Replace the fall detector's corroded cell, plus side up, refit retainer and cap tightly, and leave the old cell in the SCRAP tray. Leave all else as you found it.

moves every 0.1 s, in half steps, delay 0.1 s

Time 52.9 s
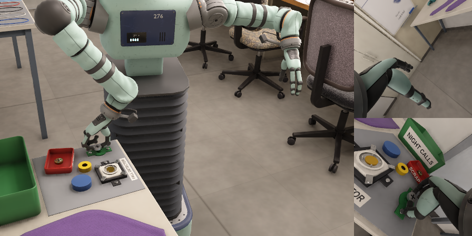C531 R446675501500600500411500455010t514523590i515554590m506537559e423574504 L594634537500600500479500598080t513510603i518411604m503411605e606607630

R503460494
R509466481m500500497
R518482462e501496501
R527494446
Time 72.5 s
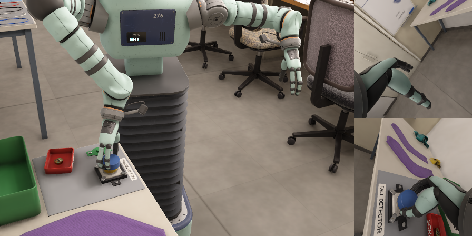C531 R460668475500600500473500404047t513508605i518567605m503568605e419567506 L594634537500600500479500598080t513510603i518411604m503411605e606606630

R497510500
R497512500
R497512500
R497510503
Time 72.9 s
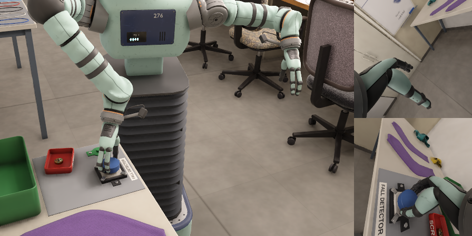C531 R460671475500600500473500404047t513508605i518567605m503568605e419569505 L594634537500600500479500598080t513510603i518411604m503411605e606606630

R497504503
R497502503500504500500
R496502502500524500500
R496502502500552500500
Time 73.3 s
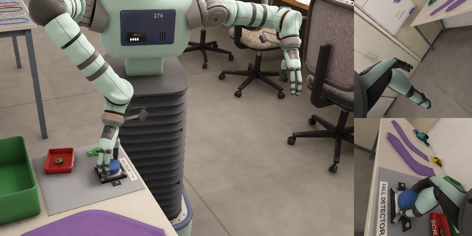C531 R460671475500600500466500406047t513508605i518567605m504568605e421570505 L594634537500600500479500598080t513510603i518411604m503411605e606606630

R497502500500582500500
R494500500500606500500
R496500502500616500500
R496500502500618500500t503524496m500492499
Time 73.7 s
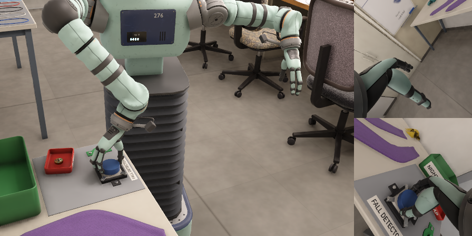C531 R460671474500600500411500454047t513508605i518567605m504567605e430577504 L594634537500600500479500598080t513510603i518411604m503411605e606606630

R494500503500618500500
R496500504500618500500
R496500504500616500500
R497500503501616499500
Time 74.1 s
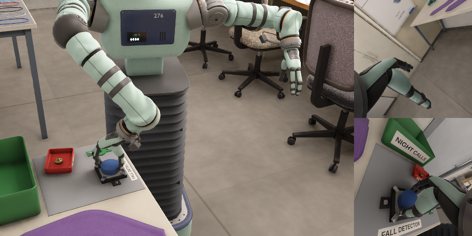C531 R459671475500600500408500540047t514508605i518567605m503567605e433587503 L594634537500600500479500598080t513510603i518411604m503411605e606606630

R497500503501618499500
R496500504500618500500
R497500503500618500500
R499500504499618499500
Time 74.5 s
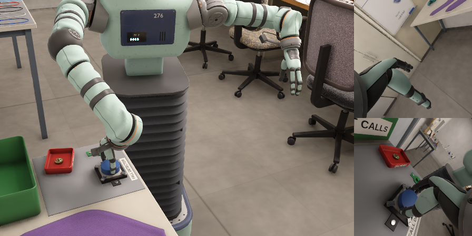C531 R459671475500600500474500597047t514508605i518567606m503568605e426596502 L594634537500600500479500598080t513510603i518411604m503411605e606606630

R497500503499618499500
R497500503501618499500t500523496
R497500503501618499500
R499500501499618499500
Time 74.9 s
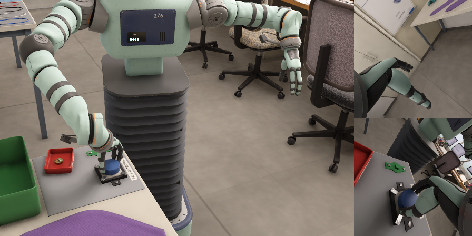C531 R460671476499600500559501581047t513508605i518567606m503568605e403599504 L594634537500600500479500598080t513510603i518411604m503411605e606606630

R499500501499620499500
R499500501500618497500
R499498499500604497500
R499500499500588497500e474454511
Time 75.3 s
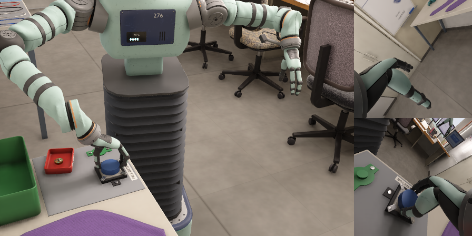C531 R460671476499600500600501509047t513509604i518567606m503568605e384597511 L594634537500600500479500598080t513510603i518411604m503411605e606606630

R500500500499578499500e507420495
R503500503501560499500e542404484
R506502508503542497500e588388475
R502500507501536499500e629380478
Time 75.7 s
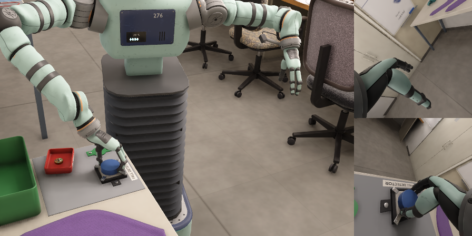C531 R461672476501600500593499463047t511507604i518565605m503567605e393577508 L593634537500600500479500598080t513510603i518411604m503411605e606606630

R496496499500538500500t506524497i499488498m501492499e614414491 Le501496501
R494494495497540503500e564458499
R496496499499538501500e530484500
R496498499500548500500e528492499
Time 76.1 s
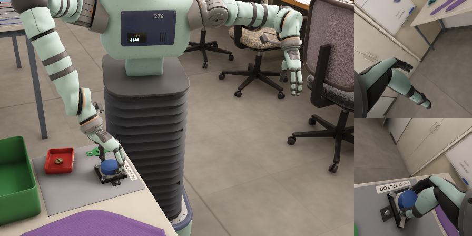C531 R461672475501600500579500438046t515508604i518566605m503567606e409565507 L594634537500600500479500598080t513510603i518411604m503411605e606605630

R496496499500566500500e540492498
R497496500499578501500t500523496i499486497m501492498e541494497 Le500506494
R499498499500592500500e531514493
R497498497500608500500e516532488
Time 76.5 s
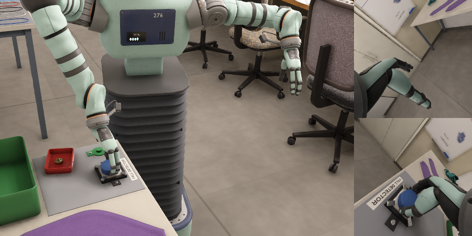C531 R461672475500600500531500405046t516508604i517566605m504567606e416564507 L594634537500600500479500598080t513510603i518411604m503411605e606606630

R496498499500616500500e508556483
R494498500501616499500t499524496i499487498e511564483
R493498502500598500500e529544489
R494498503500574500500
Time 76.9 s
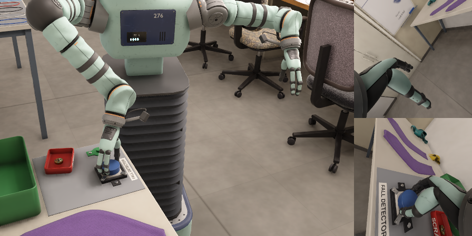C531 R460672474500600500451500413046t515508604i517566605m504567606e420575504 L594634537500600500479500598080t513510603i518411604m503411605e606606630

R496496504500546500500
hold
Rt498523497
hold
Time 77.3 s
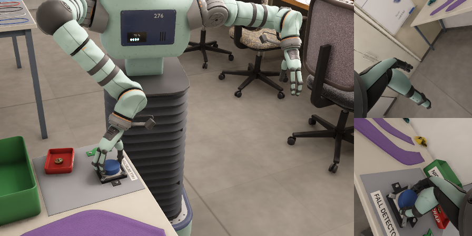C531 R460672474500600500434500424046t515509604i517567605m504568606e424575504 L594634537500600500479500598080t513510603i518411604m503411605e606606630

Rt498520497i499487498
Rt499509499i500494499m500496499
Rt500500499i500501500m500501500
R496494502t500499500
Rt500498500i499501500m500502500
R497490503500484500500t499498500i500502500m500502500
R500486503500460500500t500497500i500504500m500504500
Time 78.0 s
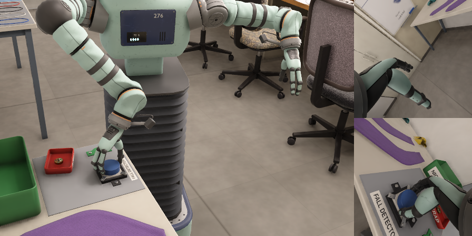C531 R460671475500600500436500423052t516506604i517569605m504570606e423574504 L594634537500600500479500598080t513510603i518411604m503411605e606606630

R500488503499430499500t498494500i500509500m500507500
R497494503499406499500t498496500i500507500
R497496503501394499500i500504500e408506511
R499498504501390499500t499500500e417500516
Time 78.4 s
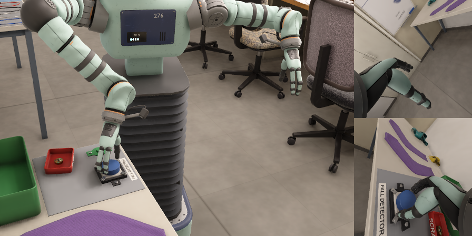C531 R460669475500600500489500401063t514501604i517577606m504576606e406574505 L594634537500600500479500598080t513510603i518411604m503411605e606607630

R499498504499388499500
R499496504499388499500e450484519
R496496504501390499500
R497496503501390499500
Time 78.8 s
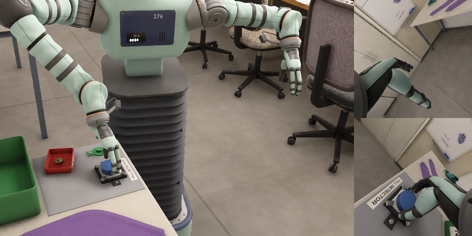C531 R460669475499600500567500426064t513501604i517578606m504577606e397571509 L594634537500600500479500598080t513510603i518411604m503411605e606606630

R496498502500388497500
R496496502500388500500e542506487
R496496502500390500500e528530485
R494498503501390501500e519556482
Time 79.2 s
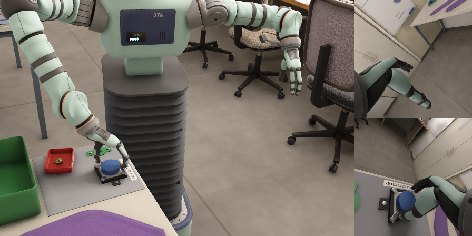C531 R460669476500600499600500501064t513501604i517578606m504577606e403572506 L594634537500600500479500598080t513510603i518411604m503411605e606606630

R493500502501390501500e532566480
R490498499501390501500
R494498500500390500500
R499498501500390500500
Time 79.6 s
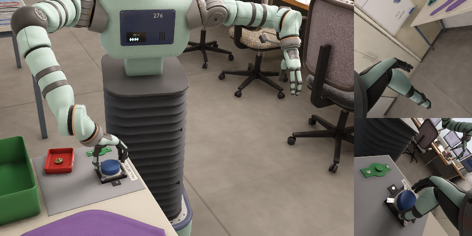C531 R459669476500600500565500576064t513501604i517578606m504577606e414583503 L594634537500600500479500598080t513510603i518411604m503411605e606606630

R500498500499390501500
R500496500499392501500e578530501
R499496501500390500500
R499498501500390500500e558504507
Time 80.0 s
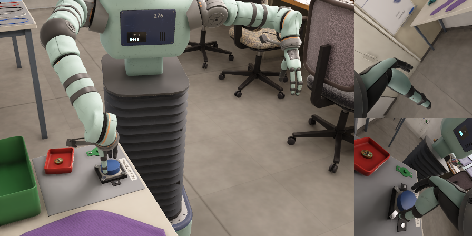C531 R459669475501600500488500599064t513501604i517578606m504577606e430588503 L594634537500600500479500598080t513510603i518411604m503411605e606606630

R500496500499390501500
R500496500499390501500
R500496500499388501500
R500498503499388501500
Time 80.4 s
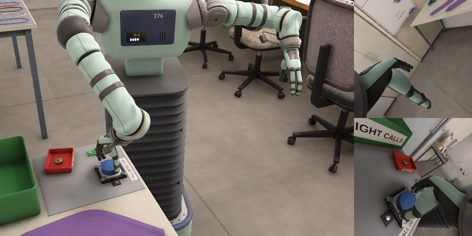C531 R459669475501600500417500556064t513501604i517578606m504577606e438582505 L594634537500600500479500598080t513510603i518411604m503411605e606606630

R500498503500392500500
R500496500500392500500
R500498500500392500500e479466502
R500500503500394500500
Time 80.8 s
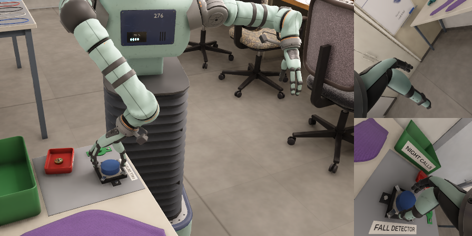C531 R460669474500600500403500475064t513501604i517578606m504577606e437572506 L594634537500600500479500598080t513510603i518411604m503411605e606606630

R500502503499408499500e466480499
R499506504499430499500e464498494
R499506501500460500500
R497502500500486500500
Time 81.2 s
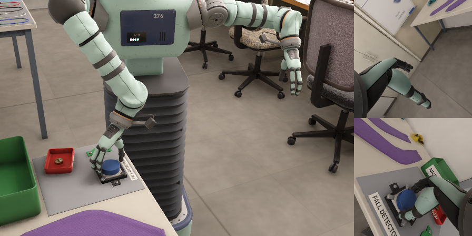C531 R460671475500600500437500423064t513501604i517578606m504577606e430569506 L594634537500600500479500598080t513510603i518411604m503411605e606606630

hold
R499498501
hold
hold
